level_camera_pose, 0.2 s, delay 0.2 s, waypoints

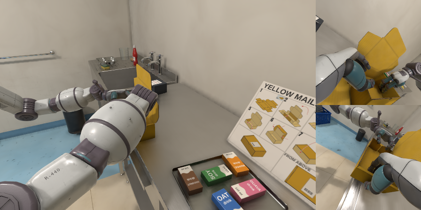R -112 489 641, 2 100 -5, -35 5 94, 23, tips 22 40 152, 30 83 154, 6 84 154. L -185 437 849, 39 19 -90, -92 12 -37, 40, tips 24 -29 153, 30 -90 155, 9 -90 154. Base. Camera 523, -1 46 89, 100 2 0
R472622410502600495465505594023t500500500i500500500m500500500 L454609462539519410408512463040t500500500i500500500m500500500 B500500500

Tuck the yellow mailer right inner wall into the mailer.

R473622409502600495465506594007t501512496i500486496m500493498 L454612462539518410408509463042t497503500i500501500m497501500
